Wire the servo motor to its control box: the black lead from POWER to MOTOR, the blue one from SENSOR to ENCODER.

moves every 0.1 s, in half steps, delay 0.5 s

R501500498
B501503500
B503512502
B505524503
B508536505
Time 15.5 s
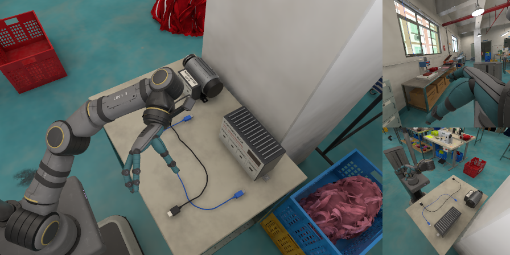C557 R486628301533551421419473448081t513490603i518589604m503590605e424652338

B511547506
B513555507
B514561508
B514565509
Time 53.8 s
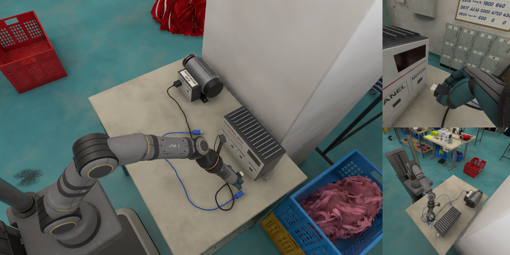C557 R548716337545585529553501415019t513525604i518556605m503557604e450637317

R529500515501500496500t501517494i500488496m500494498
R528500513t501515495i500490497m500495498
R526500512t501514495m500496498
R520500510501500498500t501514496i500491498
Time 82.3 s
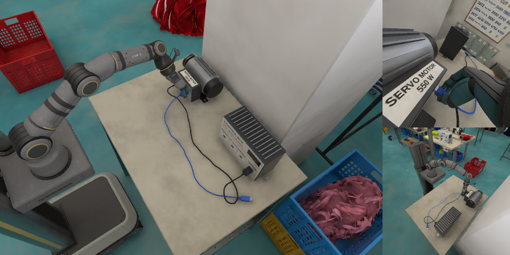C557 R501716434522597511554498416011t511527604i517550605m503550604e420658395

R511506518
R511506516
R512506511
R511506508501494498500
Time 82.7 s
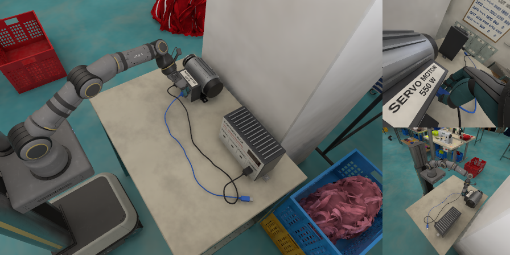C557 R502716435522597511553497415011t508528603i518550606m503552604e421662396

R511506506501490498500
R508504503501488498500
R506504502503490500500
R503502500503492500500
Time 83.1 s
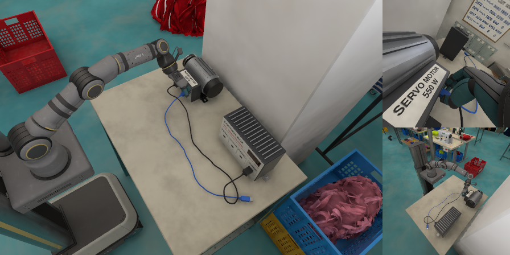C557 R503716435522597510552497415010t505529603i518551606m503553604e421663397

R502502497500492500500
R501502498500494500500
hold
Rt508530485
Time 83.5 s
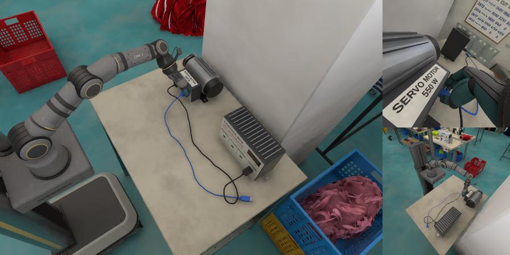C557 R503716435522597511555497417010t506528603i518551606m503552604e421661396

hold
hold
R503502500
R500502497
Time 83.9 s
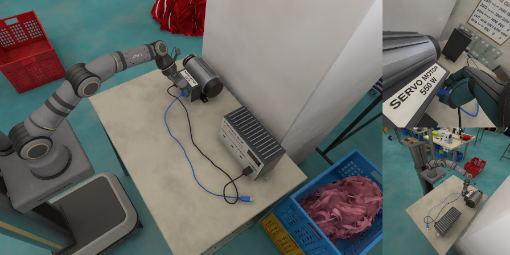C557 R502716435522597513558498419011t508528603i518551606m504552604e420657394

hold
R498502496
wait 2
Rt506531485i498477489
hold
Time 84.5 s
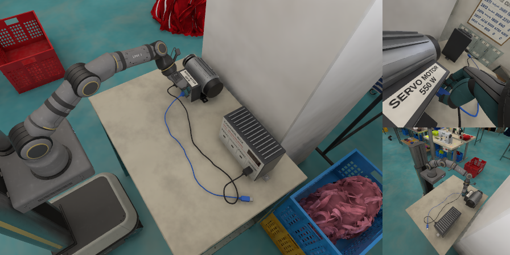C557 R502716435522597513558498419011t508528603i518550606m504552604e420657394

hold
Rt503517494i499488495m500495498
Rt501500500i501500500m500499500
Rt500499500i501501500m500501500
Rt500499500i500501500m500502500
R501502498t500499500i500502500m500502500
Rt500498500i500502500m500503500
Rt502492500i500509499m500508500
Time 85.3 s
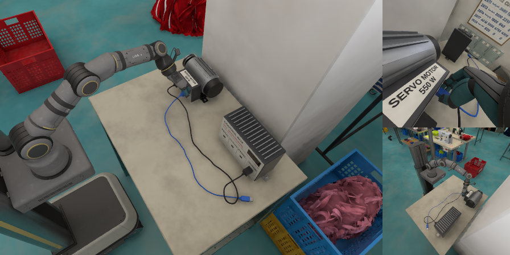C557 R502716435522597513559498419012t508527604i518551606m504552605e419656394

Rt503488500i500511499m500511500
Rt503491500m500508500
Rt502496500i499504500m500503500
hold
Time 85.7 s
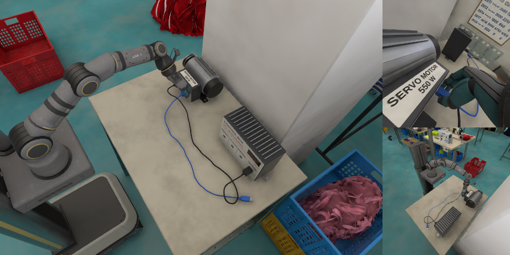C557 R502716434521597513559498419017t509524604i518554606m504554605e419656394

hold
hold
hold
R497494498
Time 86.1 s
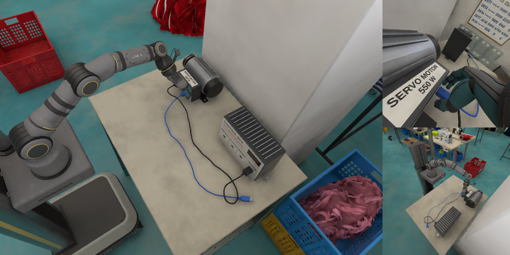C557 R502716434521597513559498419037t511514604i518564605m504564605e420656394

R492484494
R475468484
R453452469e468432463
R440446460
R437452457
R446464465
R460476473
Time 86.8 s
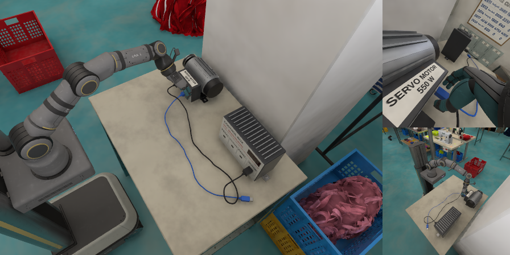C557 R501714434522597513559498419037t512514604i517564605m504564605e418654393

R475484484
R487490490
hold
hold
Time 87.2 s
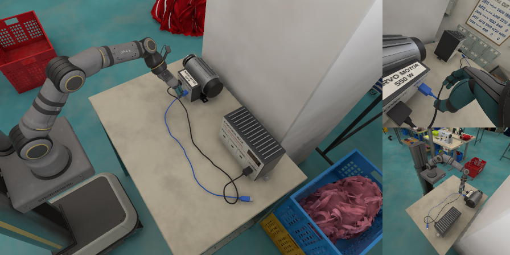C557 R491706427522597513559498419037t512514604i517564605m504564605e411641386

hold
R509506504501502498500t501502500i500498500m500498500
R519514512t501507500i500496500m500499500
R533522520504504498500t500502500i500498500
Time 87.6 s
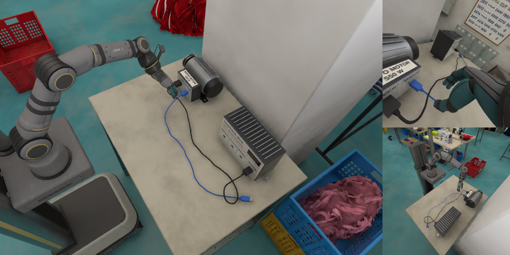C557 R487704425522597513559498419037t512514604i517564605m504564605e408638384

R542528527505504496500t501507499i500496499m500498500
R548532529506506495500t500498500i500501500m500500501
R547536531508506493500
R539536524506506495500
R531534518506504495500
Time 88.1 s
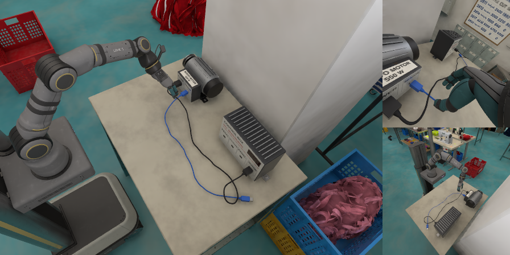C557 R489705426522597513558498419032t513518604i517561605m504563605e410641385

R520528513
R512520507502502497500
R506512502
R503506500
